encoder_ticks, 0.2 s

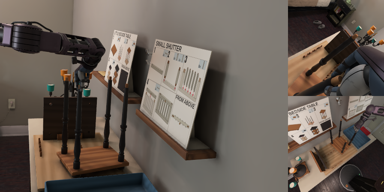R joints 89 51 -96 81 127 -74 -80, 491 -190 414, 0 0 -100, -22 98 0, 7, tips 12 26 104, 13 54 106, 5 37 62, -8 34 55, -18 33 50. Torso joints 899. Base. Camera 271 -1473 707, 36 91 -23, 93 -35 9
3059,2630,959,2972,3493,1202,1137,7,12,26,104,13,54,106,5,37,62,-8,34,55,-18,33,50,899,0,0,2048

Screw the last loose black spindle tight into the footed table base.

3062,2647,956,3000,3482,1240,1193,0,13,37,100,15,39,101,5,37,60,-8,34,52,-17,33,48,899,0,0,2048
